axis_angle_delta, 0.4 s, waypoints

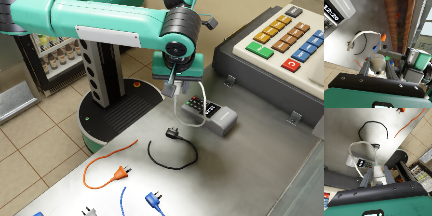R 667 -282 205, -18 19 -97, -76 -65 1, 35. L 643 -251 221, 53 -62 -59, 38 -45 81, 41. Camera 994 -676 712, -45 48 -75, 72 69 0

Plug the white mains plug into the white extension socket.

right position: -0.1 0.5 0.2; rotation: 0.83 0.47 0.30 1.7; gripper: 2.5
left position: 0.2 -0.1 -0.2; rotation: -0.43 -0.30 0.85 0.3; gripper: 3.1
